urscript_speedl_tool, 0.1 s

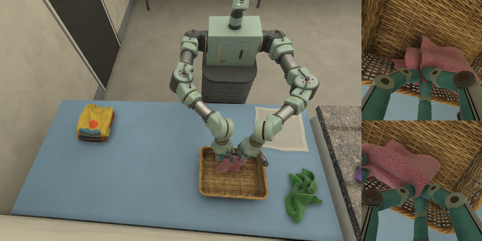R 138 913 312, 10 98 -15, -99 11 9, 1, tips 0 -17 144, 7 -1 146, -3 0 145. L 237 912 305, -17 98 -12, -58 -19 -79, 5, tips 0 10 145, 3 -7 145, -14 -1 146. Base. Camera 1835, -6 87 49, 100 7 0

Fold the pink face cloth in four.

speedl(in_tool([0.174, 0.003, 0.099, 0.01, 0.36, -0.04]), a=5) # right
rq_move(187) # right
set_thumb([0.000, 0.000, 0.000]) # right
set_index([0.000, 0.000, 0.000]) # right
set_middle([0.000, 0.000, 0.000]) # right
speedl(in_tool([0.102, 0.130, 0.095, -0.31, 0.18, 0.06]), a=5) # left
rq_move(187) # left
set_thumb([0.000, 0.000, 0.000]) # left
set_index([0.000, 0.000, 0.000]) # left
set_middle([0.000, 0.000, 0.000]) # left
set_base([0.000, 0.000, 0.00])
